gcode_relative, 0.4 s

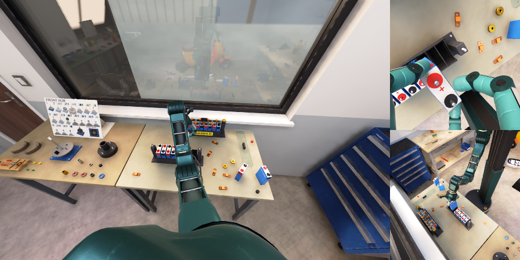R 478 344 1102, 15 -27 -95, -52 -84 15, 49, tips 0 -46 152, 5 3 142, -40 23 153. Base. Head 34 46. Camera 97 46 1651, 57 39 -72, 56 -83 0

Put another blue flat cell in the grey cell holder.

G91 G1 X-1.8 Y2.4 Z-15.8 A0.6 B0.5 C-0.1 S34.1
M100 (middle) -0.3 -1.3 -0.1
